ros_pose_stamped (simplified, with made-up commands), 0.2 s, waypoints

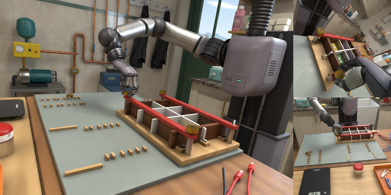R 475 -165 96, 0 0 -100, -38 92 0, 17, tips 9 25 103, 21 54 105, 4 55 104, -8 36 47. Base. Camera 796 428 261, -54 -80 -25, -84 53 12
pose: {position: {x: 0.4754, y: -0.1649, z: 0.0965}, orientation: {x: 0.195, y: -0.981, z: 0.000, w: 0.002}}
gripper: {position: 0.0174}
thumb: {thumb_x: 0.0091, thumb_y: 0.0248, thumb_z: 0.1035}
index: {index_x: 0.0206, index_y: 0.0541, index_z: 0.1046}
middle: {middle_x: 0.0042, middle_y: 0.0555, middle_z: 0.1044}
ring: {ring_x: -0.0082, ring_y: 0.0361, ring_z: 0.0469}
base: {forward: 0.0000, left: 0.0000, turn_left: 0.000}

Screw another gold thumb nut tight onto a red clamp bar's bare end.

pose: {position: {x: 0.4753, y: -0.1648, z: 0.0967}, orientation: {x: 0.008, y: -1.000, z: 0.000, w: 0.003}}
gripper: {position: 0.0027}
thumb: {thumb_x: 0.0194, thumb_y: 0.0479, thumb_z: 0.0949}
index: {index_x: 0.0182, index_y: 0.0458, index_z: 0.1017}
middle: {middle_x: 0.0045, middle_y: 0.0441, middle_z: 0.0998}
ring: {ring_x: -0.0082, ring_y: 0.0357, ring_z: 0.0472}
base: {forward: 0.0001, left: 0.0000, turn_left: 0.000}
